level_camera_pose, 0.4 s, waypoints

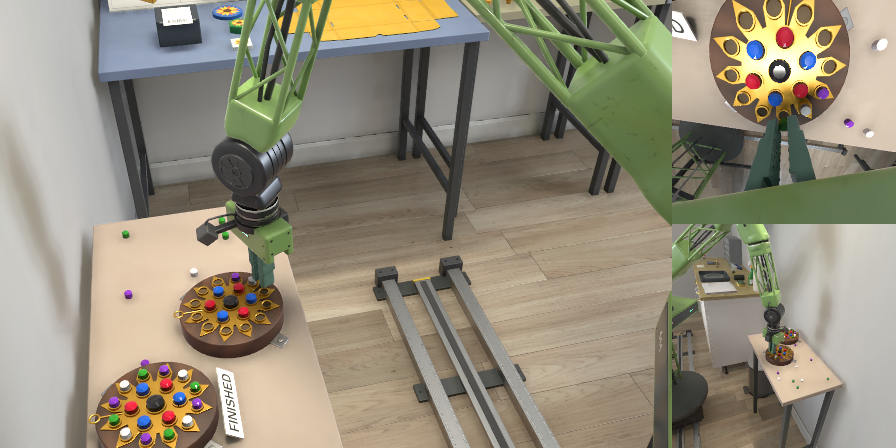R -116 784 830, 0 100 0, -63 0 78, 11. Camera 839, 0 63 78, 100 0 0
R471696457500600500437500578011

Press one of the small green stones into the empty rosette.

R471699457500600500437500578001
